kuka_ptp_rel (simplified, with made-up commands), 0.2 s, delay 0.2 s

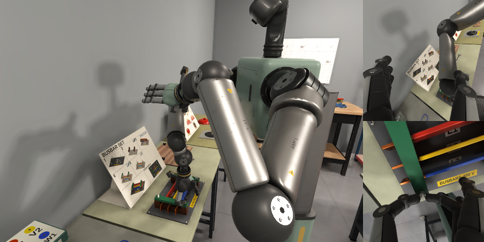R joints 71 8 -113 97 -71 -19 -57, 358 -14 905, -4 -6 -100, -54 -84 7, 8, tips 0 -15 128, 23 79 144, 0 11 129, -23 79 145. L joints 41 49 -11 144 -69 0 163, 433 48 1381, 37 -85 -37, -88 -21 -42, 126, tips 0 76 145, 23 -74 147, 0 -74 147, -23 -74 147. Torso joints 932. Base. Camera 395 782 1548, -2 -95 -31, -100 2 1

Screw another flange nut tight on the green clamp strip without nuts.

R: PTP_REL {A1 -1.48, A2 1.48, A3 2.28, A4 -0.09, A5 -0.56, A6 -0.55, A7 20.37}
R: GRIP(0.0)
L: PTP_REL {A1 0.21, A2 -0.05, A3 -0.08, A4 -0.09, A5 -0.07, A6 0.03, A7 0.08}
